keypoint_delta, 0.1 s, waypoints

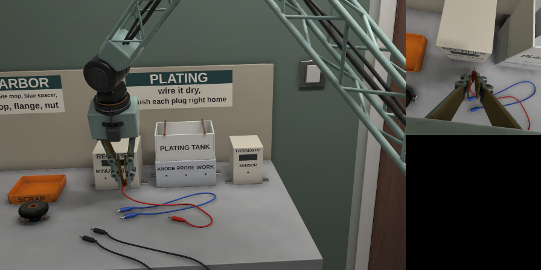R -231 516 1177, 0 96 30, 100 -1 5, 10. Base. Camera 584, -1 32 95, 100 2 0

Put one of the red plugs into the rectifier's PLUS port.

R500507511508500502487500502 B500500500
